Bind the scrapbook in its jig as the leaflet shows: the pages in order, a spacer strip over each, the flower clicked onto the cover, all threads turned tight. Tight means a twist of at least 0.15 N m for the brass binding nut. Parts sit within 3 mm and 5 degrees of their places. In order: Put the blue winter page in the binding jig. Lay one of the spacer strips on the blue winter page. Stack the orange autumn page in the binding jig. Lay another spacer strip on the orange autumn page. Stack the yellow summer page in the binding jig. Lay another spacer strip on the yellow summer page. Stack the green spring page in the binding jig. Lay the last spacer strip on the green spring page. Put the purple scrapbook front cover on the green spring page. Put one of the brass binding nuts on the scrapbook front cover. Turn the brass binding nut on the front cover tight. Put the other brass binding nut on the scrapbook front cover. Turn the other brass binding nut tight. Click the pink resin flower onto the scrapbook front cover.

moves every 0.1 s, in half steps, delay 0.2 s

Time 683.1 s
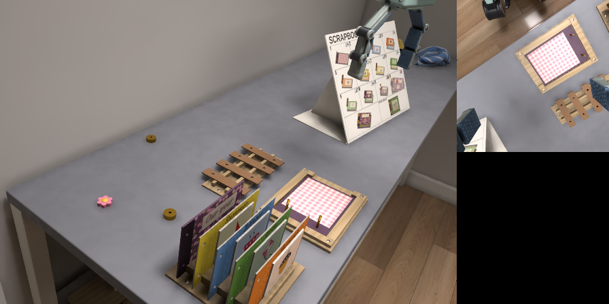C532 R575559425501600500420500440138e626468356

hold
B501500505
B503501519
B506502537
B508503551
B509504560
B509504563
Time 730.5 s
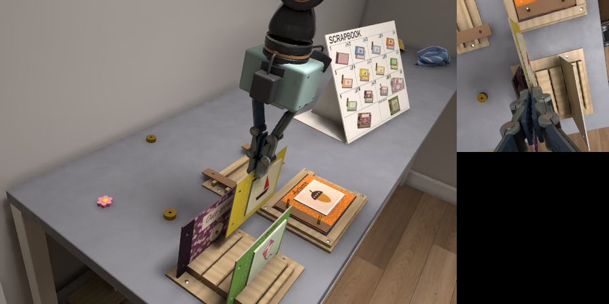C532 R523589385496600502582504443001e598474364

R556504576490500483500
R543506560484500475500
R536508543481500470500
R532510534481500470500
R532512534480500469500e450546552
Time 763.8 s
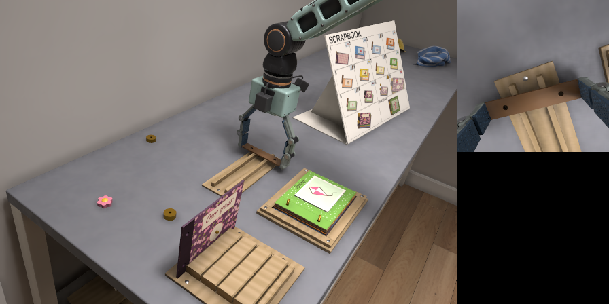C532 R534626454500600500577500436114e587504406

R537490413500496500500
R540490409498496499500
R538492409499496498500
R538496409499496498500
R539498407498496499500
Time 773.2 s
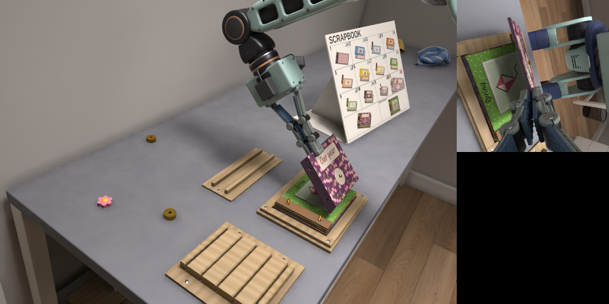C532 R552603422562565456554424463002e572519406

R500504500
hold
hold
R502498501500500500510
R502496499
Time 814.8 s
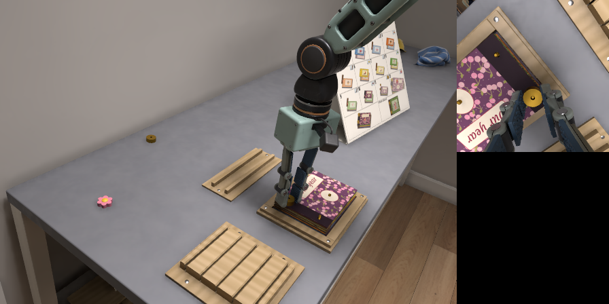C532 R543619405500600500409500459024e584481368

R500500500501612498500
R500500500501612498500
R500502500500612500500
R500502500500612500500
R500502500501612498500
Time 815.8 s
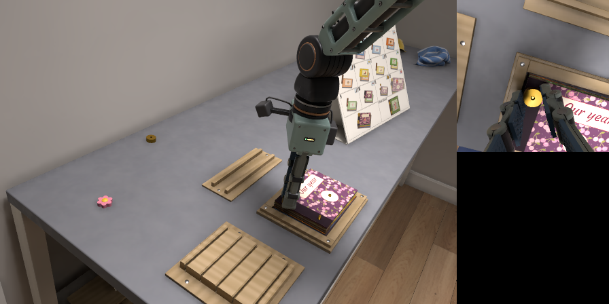C532 R543619405500600500526500596023e571487349

R500502500501552498500
R500502500501532498500
R500500500500516500500
hold
hold
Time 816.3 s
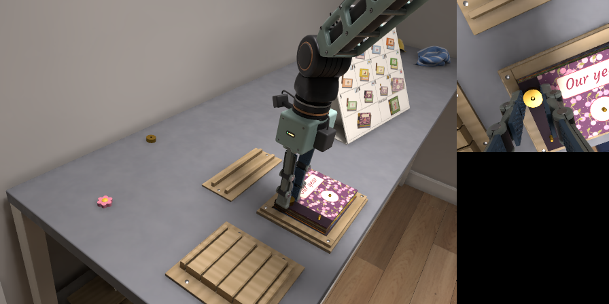C532 R542619405501600500570500572024e568489346

R500500500498506499500
R500500500498508499500
R500500500500506500500
hold
hold
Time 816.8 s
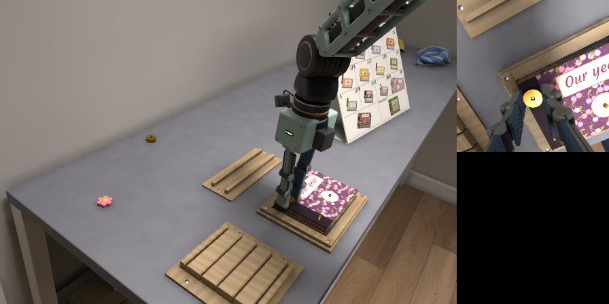C532 R542619405501600499573500568024e567490346

R500500500500502500514
hold
hold
hold
hold
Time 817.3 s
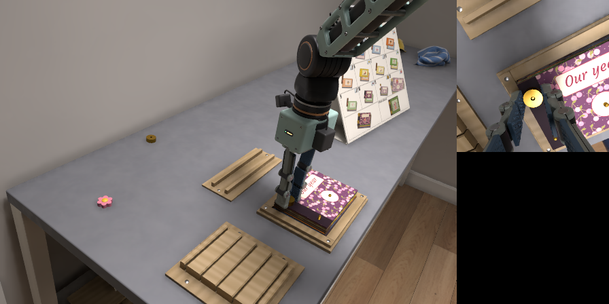C532 R542619405500600500574500567030e567490345

hold
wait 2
R484484512501496502500
R466470526503492505500
R442478544504488507500
R424496557507486510503
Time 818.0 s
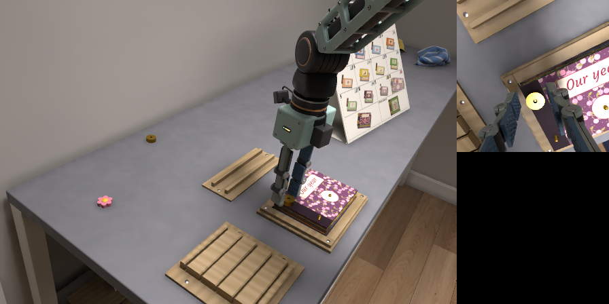C532 R540617407499600500573500569038e568489346

R414504563509484513500
R414502563508484515500
R416502564506484514500
R413502565508482515500
R414502563508482515500
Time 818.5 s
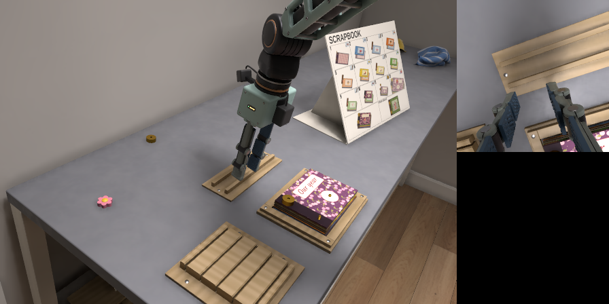C532 R519615423489599506562502578041e562495353

R412502562508484515500
R411502564508484515503
R414502563508484515500
R414502563510484515500
R414502563510482515500
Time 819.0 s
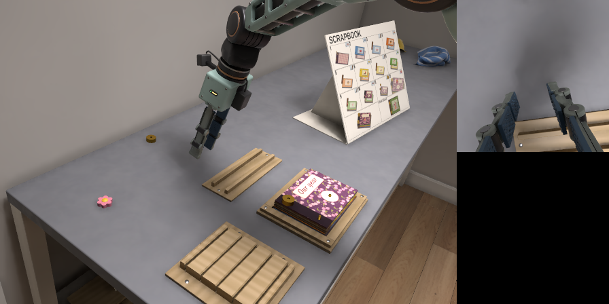C532 R495616441477597509548503587044e555507367

R414502563508482515500
R413502565508484515500
R419504560508486515500
R424502556508486515503
R447500539505488512503
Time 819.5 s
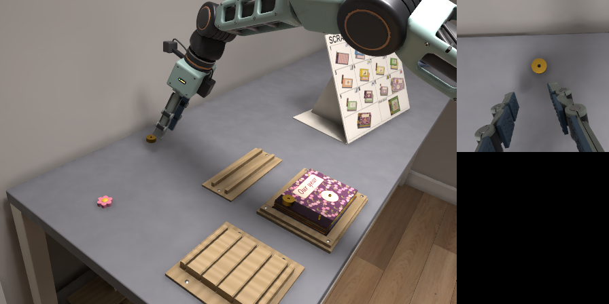C532 R472617458464593512534501594044e551525383

R477500516
hold
hold
hold
hold
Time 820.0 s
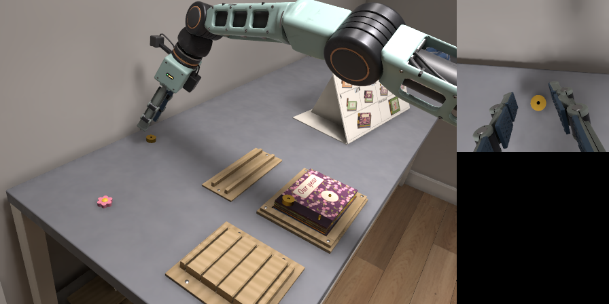C532 R463617465458590512527500596047e553540394

hold
hold
R504524501500500500497
R508548502500500500493
R506552502
R502538501
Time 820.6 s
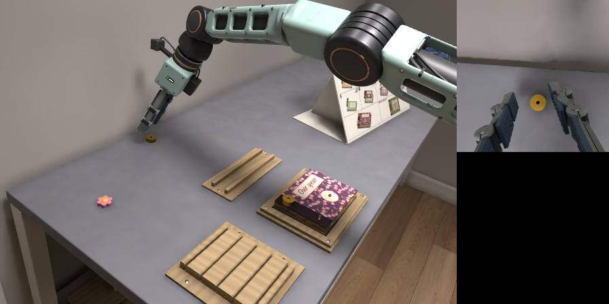C532 R464622465458590512527500596040e553541394

R500518500
hold
hold
R500500500500500500460
hold
hold
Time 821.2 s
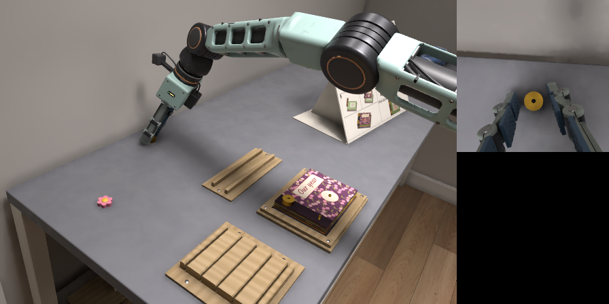C532 R464627465458590512527500596040e552543394

hold
hold
hold
hold
hold
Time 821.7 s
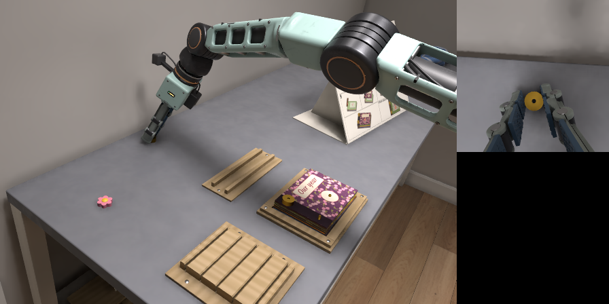C532 R464627465458590512527500596024e552543394

R500468500
R503438497500496500500
R519432483500476500500
R536452469501450498500e518446501
R547472459500430500500
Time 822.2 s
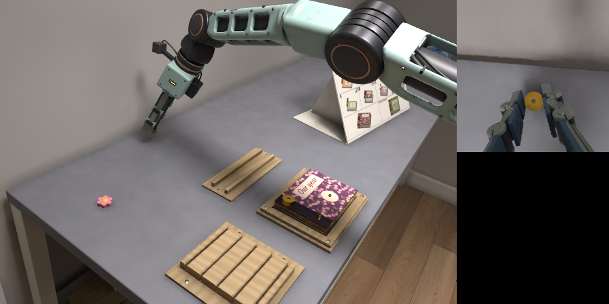C532 R465618464457590510524500597024e553539394

R555490451500418500500
R560498450498416499500
R560498448498414499500
R562498451499414498500
R562498449501412498500
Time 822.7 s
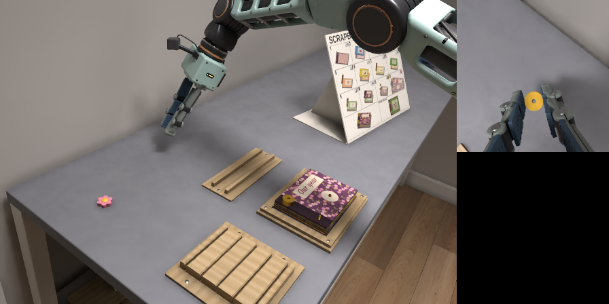C532 R479613452460590481456499590024e559528398

R560500448500414500500
R562500449498414499500
R564500451499414498500
R564500451499414498500
R562498451501414498500
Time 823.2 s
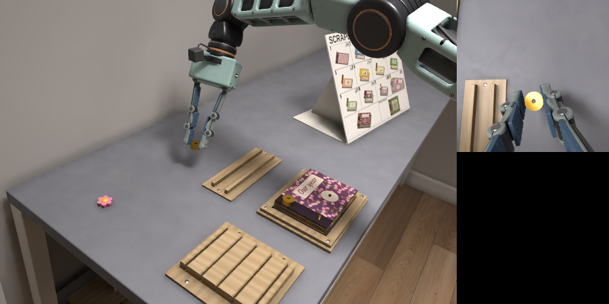C532 R495612438486590459404499529024e561532402

R562500451501414498500e478474459
R562498449501414498500e478460446
R562498451501414498500
R561498453501414498500
R561498455501414498500
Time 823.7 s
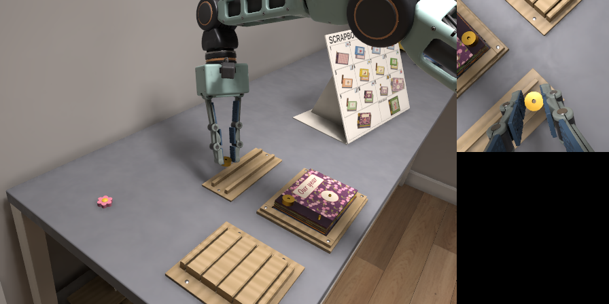C532 R514612423523590464417499444024e557522389

R561498455501412498500
R561498455502414499500
R559498454502414499500
R559498452501414498500
R559498452501414498500
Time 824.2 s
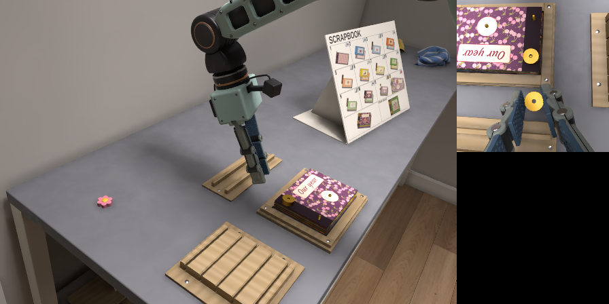C532 R530611411542590493484500401024e560502371

R558498456501416498500
R557498454500414500500
R557500454500414500500
R557500454501416498500
R552502456501418498500
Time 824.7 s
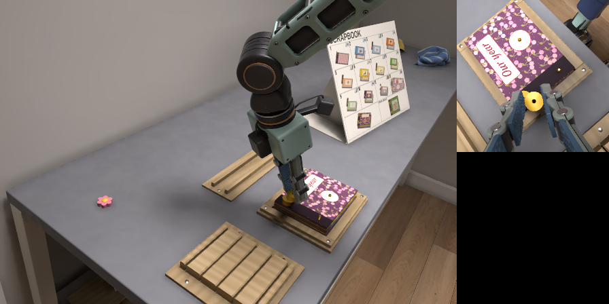C532 R544611399536590524555500417024e572487357

R541512466500424500500
R529520477500434500500
R514516487501462498500
hold
R500500500498500499500
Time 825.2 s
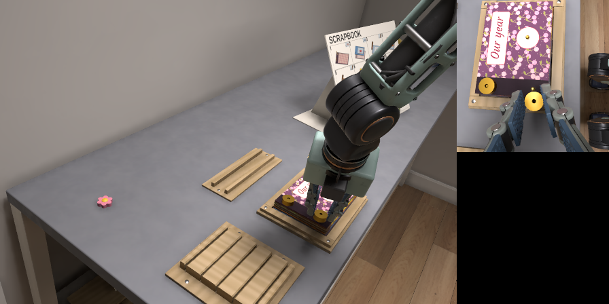C532 R555614390512590542596500472024e589476348

hold
hold
hold
R502502515
R505504528
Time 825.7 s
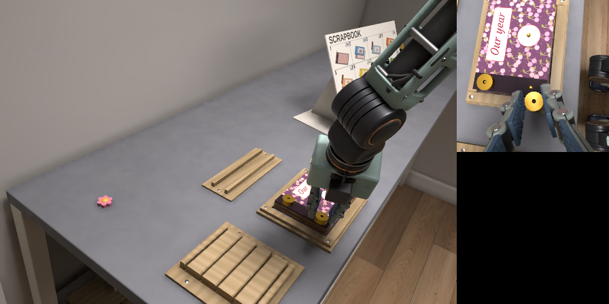C532 R555615390511590542596500474024e590475348

R503504526
R502502515
R502504507
R501510502
R500512500
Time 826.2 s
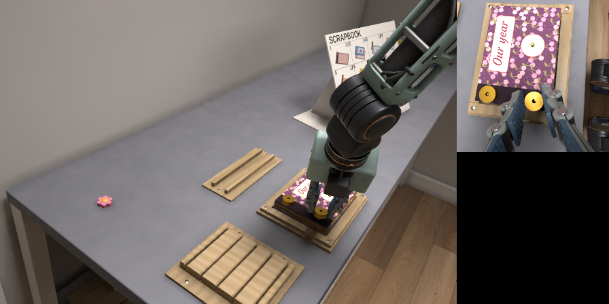C532 R556616395512590542596500474024e588476349

R500512500e484506489
Re490504491
R498506499
hold
hold
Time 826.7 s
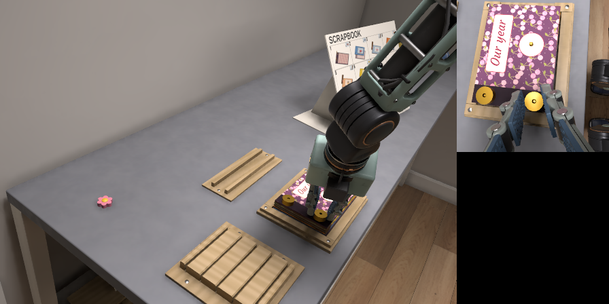C532 R556617395512590542596500474024e586477348

R498506499500500500514
hold
hold
hold
hold
hold
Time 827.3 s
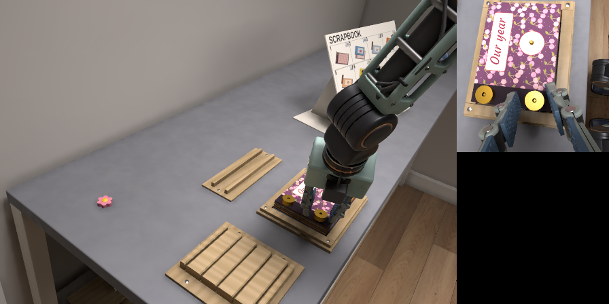C532 R556618395512590542596500474038e585477348

R502498501496484501500
R501498502485454502500
R501496502479436500500
R501498502478432498500
R499500502480436497500
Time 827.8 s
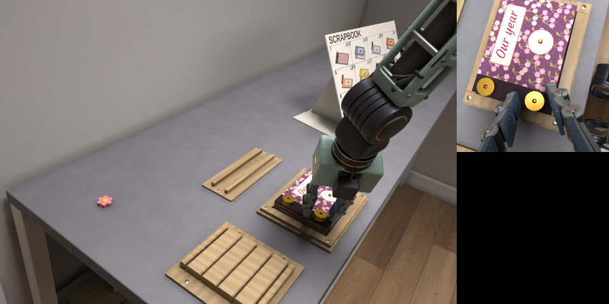C532 R556618395502593537600499496038e589475350

R499500502483440495500
R500500500483442493500
R500500500482440491500
R500502500483434487500
R500504500483430485496
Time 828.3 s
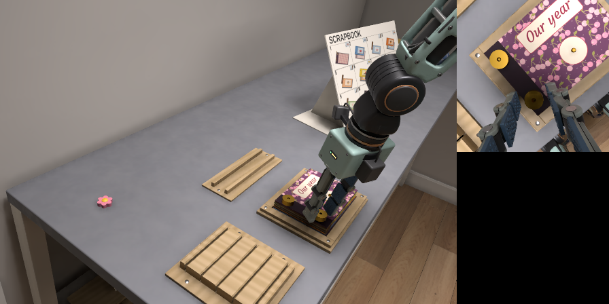C532 R557618395491598517585499552038e601472362

R500504500482428482500e511522572
R502504501487444486464e511522565
R501502502494474492500
R500500500
hold
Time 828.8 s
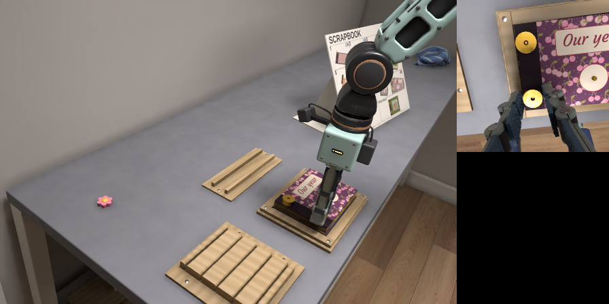C532 R557618395500600500544500590024e606477380

hold
hold
R500500500499514502500
R500500500500542500500e502500499
R500500500500572500500
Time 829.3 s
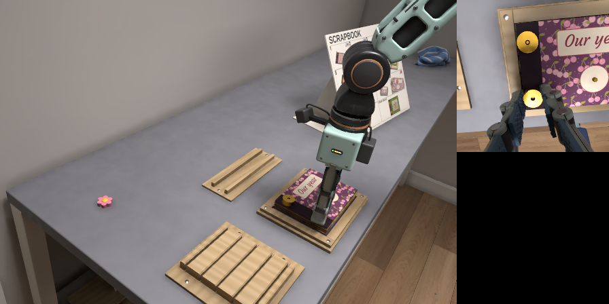C532 R557618395501600499544500590023e606477381

R500500500500596500500
R500500500500608500500
R500500500501612498500
R500500500501614498500
R500500500500612500500
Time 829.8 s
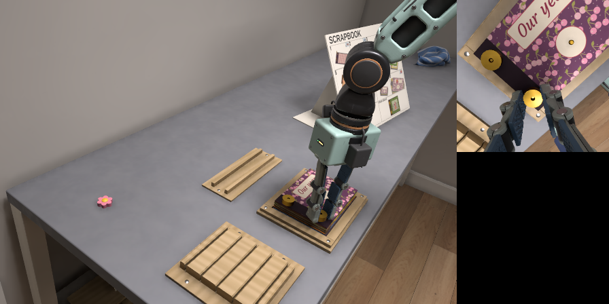C532 R557618395500600499596500530023e604476378

R500500500500612500500
R500500500501612498500
R498500499501614498500
R498500499500612500500
R500500500500612500500
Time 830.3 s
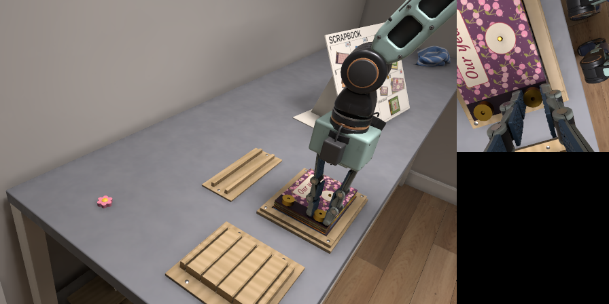C532 R557618395500600500571500430023e600475371

R499500502500612500500
R499500502500614500500
R498500501500612500500
R498500501498612499500
R498500501500612500500
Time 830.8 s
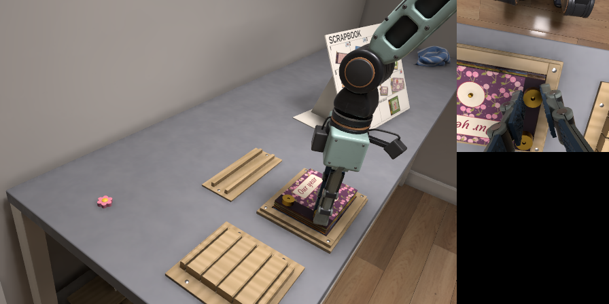C532 R557618395500600500472500404023e596475366

R498500501500612500500
R498500501500612500500
R499500502500614500500
R499500502500612500500
R498500499500612500500
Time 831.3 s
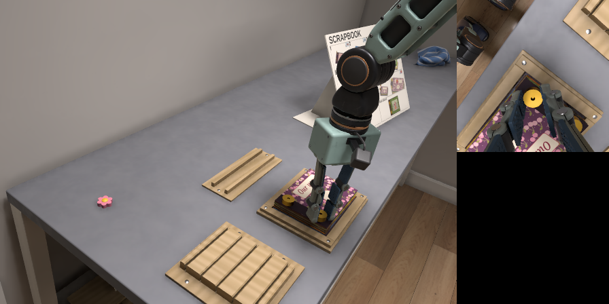C532 R557618395500600499402500480023e592476361

R498500499501612498500
R500502500501612498500
R500502500500612500500
R500500500500612500500
R500500500501610498500
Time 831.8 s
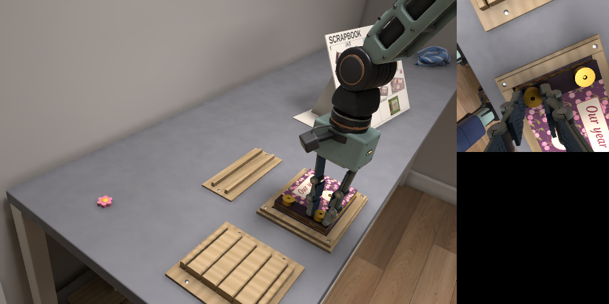C532 R557618395500600499445501583023e587477354

R500502500501612498500e470512465
R500502500501614498500
R500502500501602498500e470518460
R500502500500582500500
R500502500500554500500
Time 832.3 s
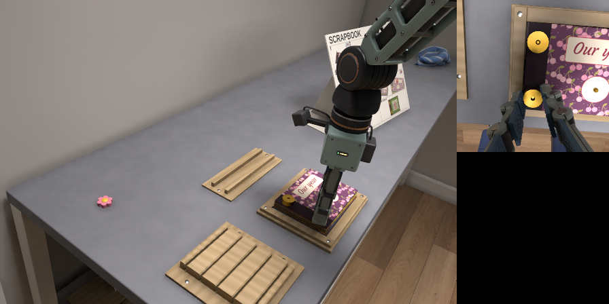C532 R557618395500600500536500593023e581479347

R500502500500526500500
hold
hold
R500502500500498500511
hold
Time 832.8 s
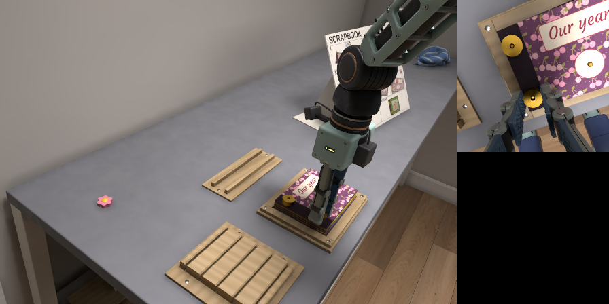C532 R557618395500600500566500575023e578481342

hold
hold
R500498500500494500500
R500498500500472500500
R500500500500444500500
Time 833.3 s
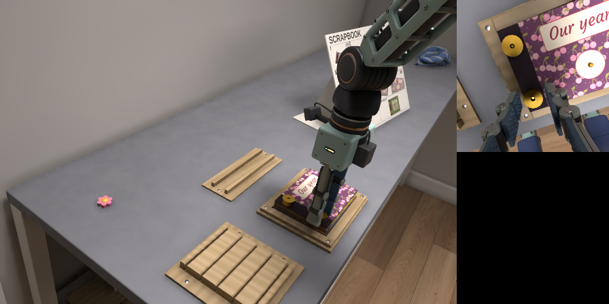C532 R557619395500600500565500576034e578482342

R500500500500418500500
R500500500500398500500
R500500500500392500500
R500500500500392500500
R500498500500392500500
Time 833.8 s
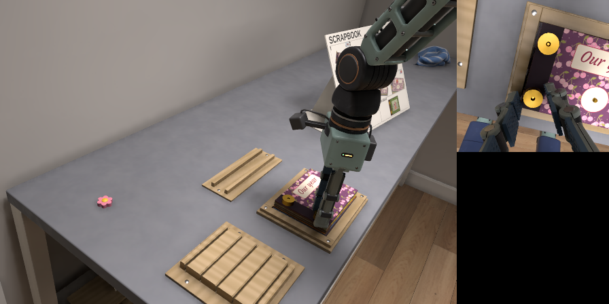C532 R557619395500600500500500600034e582479347

R500500500500390500500
R500500500499390502500
R500500500500390500500
R500500500500390500500
R500500500500390500500
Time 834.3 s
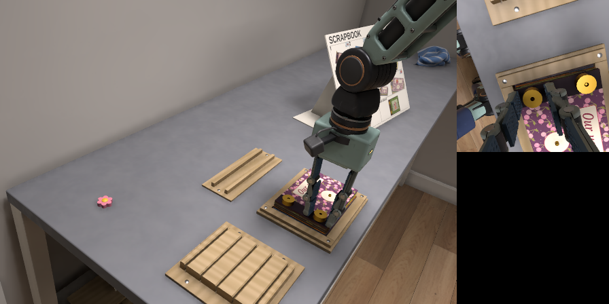C532 R557619395500600500413500550034e588477355

R499500502500390500500
R500498500498390499500
R500498500498390499500
R500500500500392500500
R500500500499390502500
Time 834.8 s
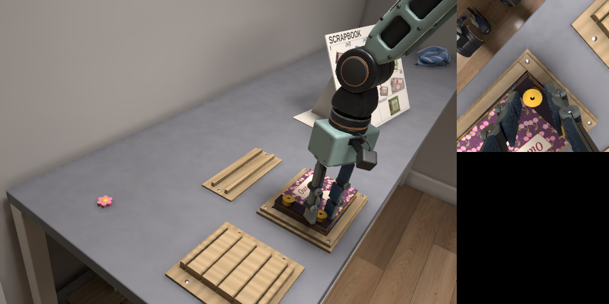C532 R557618395501600500414500449034e592476361

R500500500499392502500
R500500500500390500500
R500500500500388500500
R500500500500390500500
R502500501500392500500
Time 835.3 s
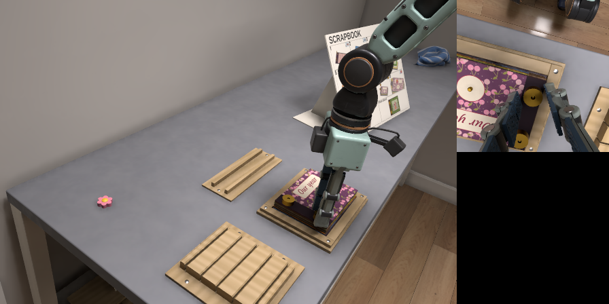C532 R556618395500600500502500400034e596475367

R500500500500390500500
R500500500500390500500
R500500500500392500500
R500500500500390500500
R500500500499390502500e510502515
